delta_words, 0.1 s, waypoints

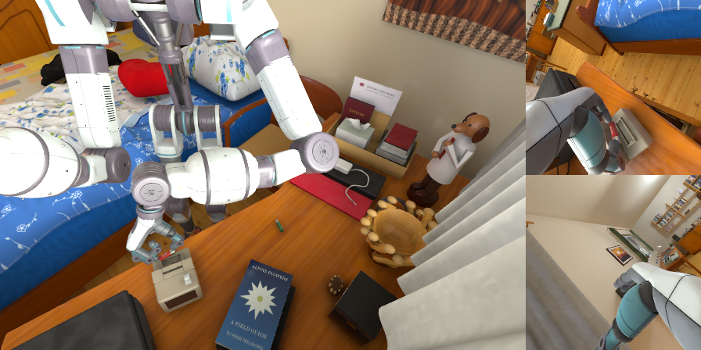R -400 249 73, 68 2 -73, -69 -31 -66, 119, tips 21 -14 152, 30 130 154, 6 130 155. L -239 731 347, 46 88 -14, 84 -37 39, 24, tips 24 -28 134, 25 -89 136, 9 -56 79. Camera 833, 3 74 67, 100 -5 0

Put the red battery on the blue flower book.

R up 1 away 1 tipaway 0t500500500 L up 8 close 15t501490496i501509497m500500500
